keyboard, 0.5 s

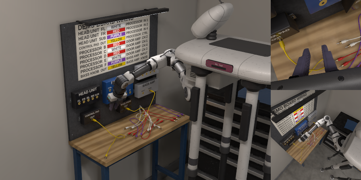R -133 929 2004, -26 90 36, 82 1 58, 26. Camera 1117, 0 38 93, 100 0 0

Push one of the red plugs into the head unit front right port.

> d120 f27 w70 e21
